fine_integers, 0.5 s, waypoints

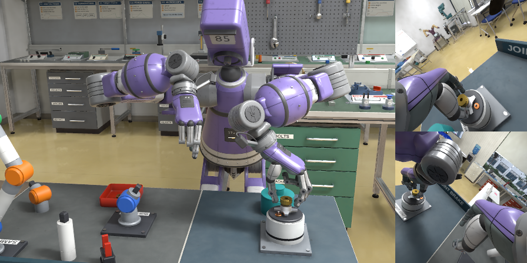R 546 -64 210, 0 0 -100, 97 25 0, 22, tips 15 21 124, 15 72 126, 6 43 74, -10 40 66. L 592 166 108, -1 -1 -100, -12 -99 1, 36, tips 15 -21 124, 24 -72 125, 6 -72 125, -10 -40 66. Base. Camera 1545 90 558, -95 -14 -29, -14 99 -1
54650,-6432,20958,19167,24864,-37,2150,1478,2130,12444,1513,7246,12553,620,4314,7385,-993,4021,6568,59150,16592,10754,31282,-1838,-83,3568,1452,-2137,12422,2362,-7194,12543,594,-7215,12525,-974,-4005,6588,0,0,0

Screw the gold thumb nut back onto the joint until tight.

54621,-6387,20906,19166,24871,-25,2104,1490,2138,12446,1502,7206,12548,570,4371,7410,-952,4052,6559,59204,16549,10956,29299,11196,2,2707,1558,-2479,12428,2369,-6670,12556,594,-6742,12538,-974,-4064,6576,18,49,-4
